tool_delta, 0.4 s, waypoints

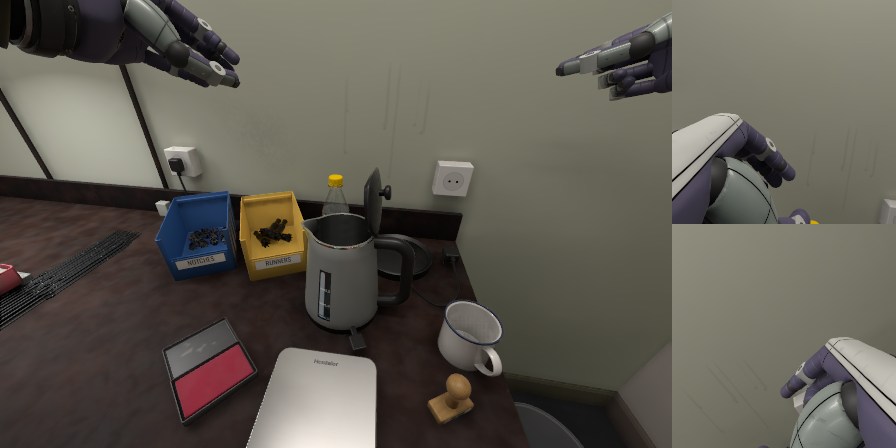R 290 -3 374, -75 34 56, 59 -3 81, 29, tips 15 14 121, 15 79 123, 6 36 86, -8 31 78, -18 32 70. L -126 -2 351, 71 55 44, 25 39 -88, 29, tips 15 -24 121, 21 -67 122, 4 -70 123, -12 -72 120, -28 -74 108. Camera 445, 0 51 86, 100 0 0

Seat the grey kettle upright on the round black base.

R432525529517484494504t500498501i500504500m499500501r500500500l501500500 L482514530487477521503t499500501i500496501m500499501r500500500l501501500
